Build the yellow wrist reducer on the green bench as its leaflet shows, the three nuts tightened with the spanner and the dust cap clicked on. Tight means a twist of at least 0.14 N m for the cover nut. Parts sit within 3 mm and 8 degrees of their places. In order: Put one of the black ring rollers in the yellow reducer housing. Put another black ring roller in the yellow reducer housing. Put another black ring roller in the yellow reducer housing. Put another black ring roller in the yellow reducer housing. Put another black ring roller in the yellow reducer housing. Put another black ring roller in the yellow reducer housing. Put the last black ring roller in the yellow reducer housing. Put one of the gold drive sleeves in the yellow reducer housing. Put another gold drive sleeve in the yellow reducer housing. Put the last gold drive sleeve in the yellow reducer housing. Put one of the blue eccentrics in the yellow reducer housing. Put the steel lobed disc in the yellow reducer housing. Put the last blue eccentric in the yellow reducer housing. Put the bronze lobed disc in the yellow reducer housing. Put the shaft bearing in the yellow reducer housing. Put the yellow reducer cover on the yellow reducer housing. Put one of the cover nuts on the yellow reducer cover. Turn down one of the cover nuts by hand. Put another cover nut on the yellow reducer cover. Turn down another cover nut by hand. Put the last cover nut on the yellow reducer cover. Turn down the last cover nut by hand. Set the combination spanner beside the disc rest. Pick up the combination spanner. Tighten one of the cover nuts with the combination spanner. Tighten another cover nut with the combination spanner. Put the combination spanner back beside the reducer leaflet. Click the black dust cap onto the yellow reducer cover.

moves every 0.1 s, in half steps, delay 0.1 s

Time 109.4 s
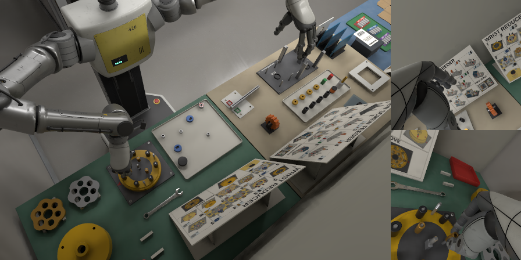C562 R443740334500600500504500400001t516538634i517561636m507549568r489546560e373640339 L578658418500600500440500580104t509510633i525388635m507387635r489387631e565660510

R499510502t501514496
R499508502t501514496
R497508501t501514496
R497508501t501514495
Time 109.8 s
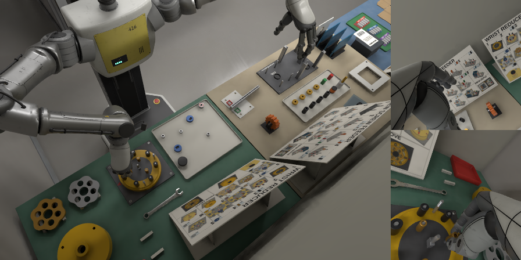C562 R443742334500600500503500400001t516538634i517561636m507549568r489546560e374641339 L578658418500600500440500580104t509510633i525388635m507387635r489387631e565660510

R497508501t501515495
R499510502t501515495
R499510502t501514495
R497508501t501514495
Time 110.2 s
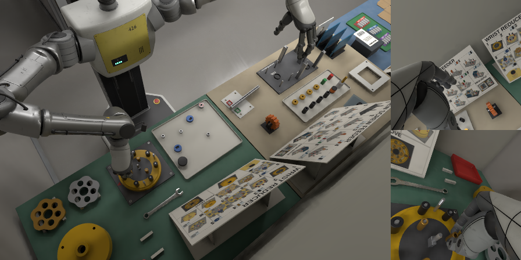C562 R443744334500600500503500400001t516538634i517561636m507549568r489546560e375642338 L578658418500600500440500580104t509510633i525388635m507387635r489387631e565660510

Rt501514495
Rt501514496
Rt501514496
Rt501514496
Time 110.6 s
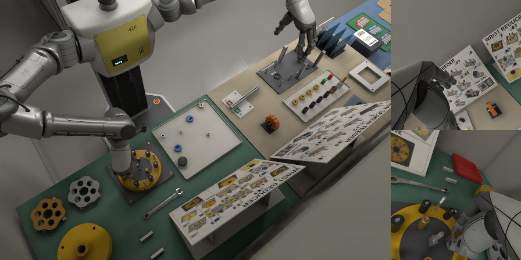C562 R443745334500600500503500400001t516538634i517561636m507549568r489546560e376643338 L578658418500600500440500580104t509510633i525388635m507387635r489387631e565660510

Rt500507498i501493498
Rt500500499i500500501
Ri500501500
Rt500499500
Ri500501499
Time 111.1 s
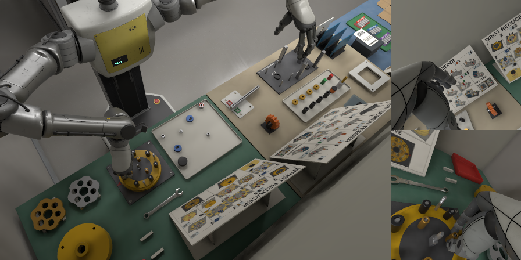C562 R443745334500600500503500400003t516536634i517563636m507549568r489546560e376643338 L578658418500600500440500580104t509510633i525388635m507387635r489387631e565660510

Rt500499500
Rt499497500i499504500
hold
Rm500500502r500499502
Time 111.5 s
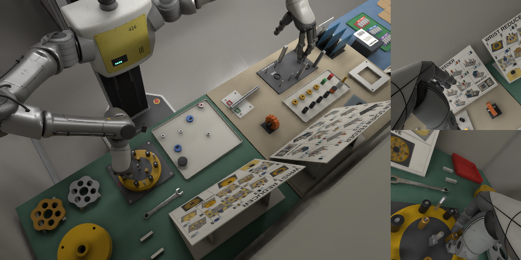C562 R443745334500600500503500400007t516534634i517565636m507549568r489546560e376643338 L578658418500600500440500580104t509510633i525388635m507387635r489387631e565660510

Rt500501500i500502500m500498504r500499506
R499488502t500501500m500498508r500497507
R499468502m500500505r500498507
R504446509t500497500i500502500m500500504r500499505
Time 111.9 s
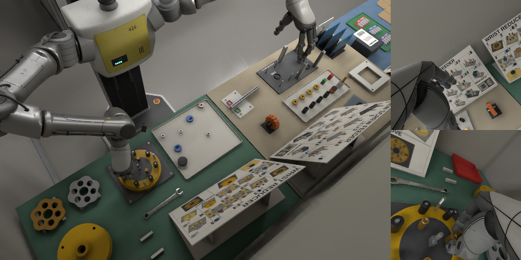C562 R443744334500600500504500400008t516534634i517568636m507547574r489544567e375643338 L578658418500600500440500580104t509510633i525388635m507387635r489387631e565660510

R511428521t499494500i499506500m500500502
R529434541500506500500t499491500i500509500m500500502r500500502e534460518
R551462563500514500500t499490500i500510500m500500502e588470513
R565488579501520503500m500500502e624484512
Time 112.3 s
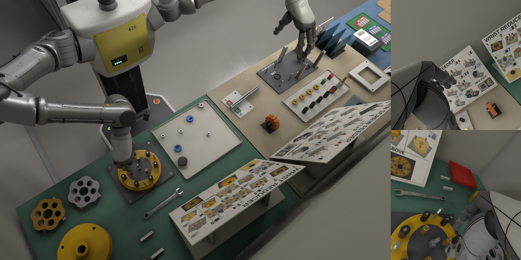C562 R447731340501600499501499400019t515526634i517575636m507547577r489543571e375636341 L578658418500600500440500580104t509510633i525388635m507387635r489387631e565660510

R570500585502520501500m500500502e631496516
R569500586500518500500m500500502e628502521
R566498584500516500500e622504530 L495496501
R565500586500516500500e616506535
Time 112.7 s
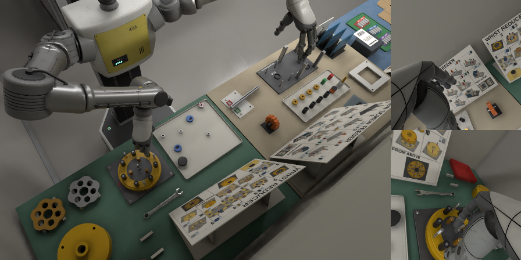C562 R464730360500600499485499401026t514521634i517580636m507547580r489543571e407633347 L578658418500600500440500580104t509510633i525388635m507387635r489387631e565660510

R565500586501516498500e611510541
R568500585501518498500e605514547
R567500583502518501500e599516553
R566500584502516501500
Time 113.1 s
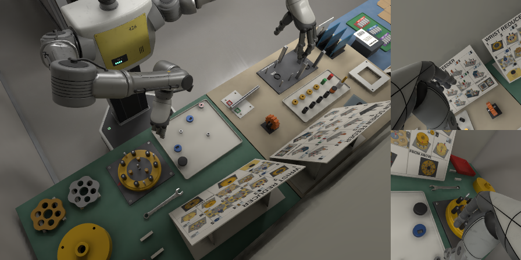C562 R477731375500600499474499404026t514521634i517580636m507547580r489543571e425634354 L578658418500600500440500580104t509510633i525388635m507387635r489387631e565660510

R566498584501516498500
R562502582501518498500
R560508578501520498500
R551524566501516498500
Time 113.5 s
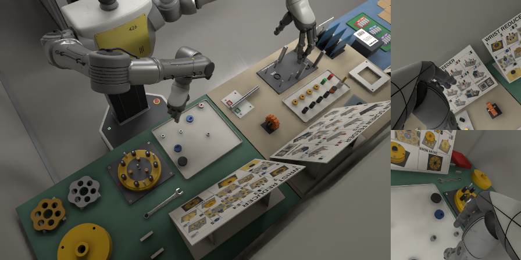C562 R492731395499600500459499409026t514521634i517580636m507547580r489543571e448640370 L578658418500600500440500580104t509510633i525388635m507387635r489387631e565660510

R537546548501508498500
R520556529
R506554513
R500538504
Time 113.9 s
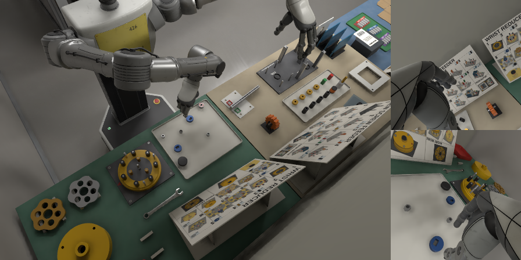C562 R498740402499600500456499410026t514521634i517580636m507547580r489543571e455647376 L578658418500600500440500580104t509510633i525388635m507387635r489387631e565660510

R497516501
hold
hold
hold
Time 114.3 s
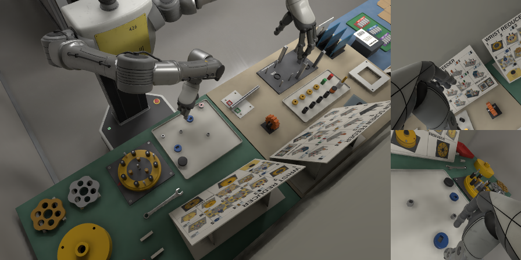C562 R498744402500600500456500410026t514521634i517580636m507547580r489543571e457650376 L578658418500600500440500580104t509510633i525388635m507387635r489387631e565660510

hold
hold
hold
R496498500
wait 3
R502512497497500501500
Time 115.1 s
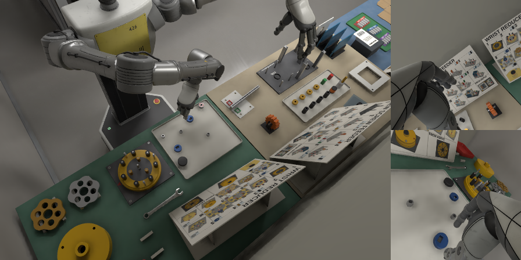C562 R498744402500600500456500410026t514521634i517580636m507547580r489543571e457650376 L578658418500600500440500580104t509510633i525388635m507387635r489387631e565660510

R504526493
R503534495497500501500
R500534496497500501500
R498534499
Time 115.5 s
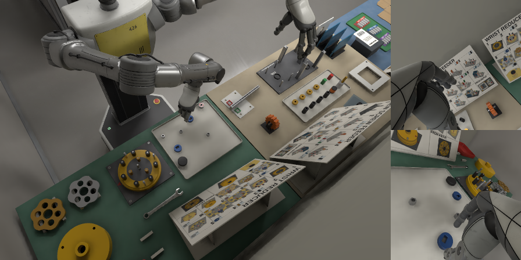C562 R499749401499600499456498410026t514521634i517580636m507547580r489543571e459654377 L578658418500600500440500580104t509510633i525388635m507387635r489387631e565660510

R497530501
R497516501
hold
Rt501504500i500496500
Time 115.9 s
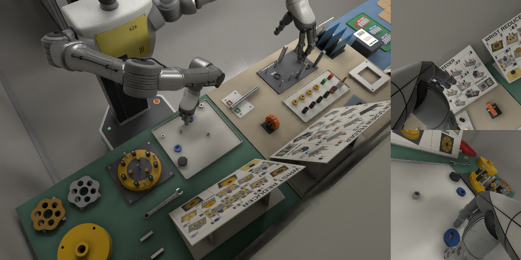C562 R499754401499600498456498410026t514521634i517580636m507547580r489543571e460657378 L578658418500600500440500580104t509510633i525388635m507387635r489387631e565660510

Rt501505500i500494500
Ri500494500
Rt501505500i500494500
R497504498t501505500i500494500
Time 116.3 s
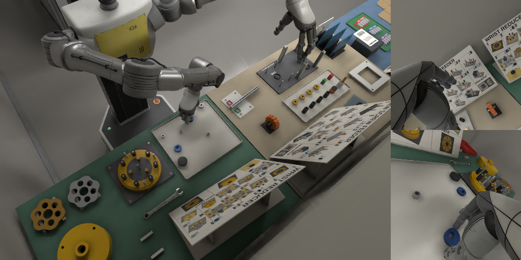C562 R499754401499600498456498410023t514522634i517575636m507547580r489543571e460657377 L578658418500600500440500580104t509510633i525388635m507387635r489387631e565660510

Rt501506500i500493500
Ri500493500
Rt501507500
Rt501506499i501495498
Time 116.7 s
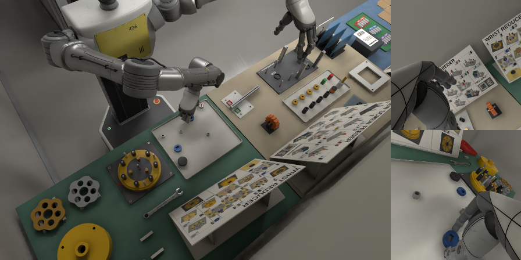C562 R499754401499600499456498410019t514523635i517569636m507547580r489543571e460657377 L578658418500600500440500580104t509510633i525388635m507387635r489387631e565660510

Rt501508499i501495498m500500497r500501497
R497502498t501508498r500500497
R497494498i500496499m500500496r500500497
R496482500m500500497r500501497
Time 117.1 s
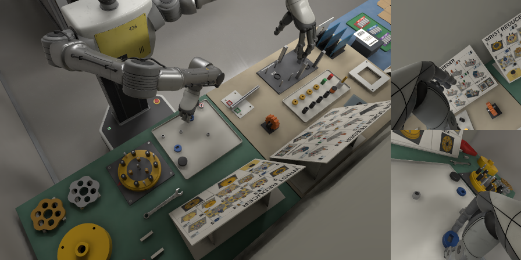C562 R499754401499600498456498410018t514523635i517568636m507547577r489544568e460657377 L578658418500600500440500580104t509510633i525388635m507387635r489387631e565660510

R497466501e498476508
R497452501
R496440502
R493434496
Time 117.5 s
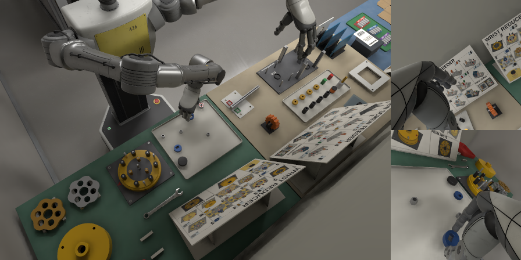C562 R499747401499600498456498410018t514524634i516569636m507547575r489545566e458650378 L578658418500600500440500580104t509510633i525388635m507387635r489387631e565660510

R487434487
R480446479500494500500
R473460472500486500500
R468474464500476500500
